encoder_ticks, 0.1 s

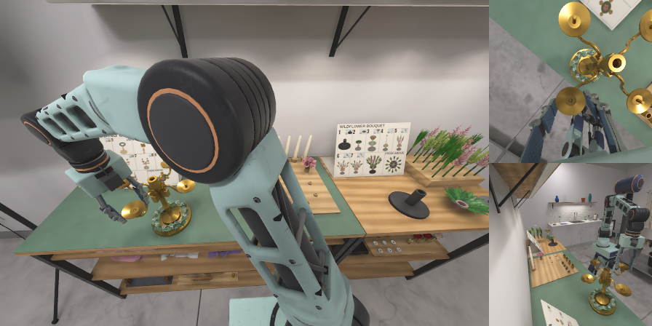R joints -51 26 13 82 -9 71 9, 309 458 258, 5 -1 -100, 83 -56 4, 62. Torso joints 391. Base. Camera 5 132 677, 76 -3 -64, -4 -100 0
1472,2348,2199,2986,1946,2858,2154,62,391,0,0,2048

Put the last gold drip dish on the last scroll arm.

1473,2349,2199,2991,1946,2850,2154,52,391,0,0,2048
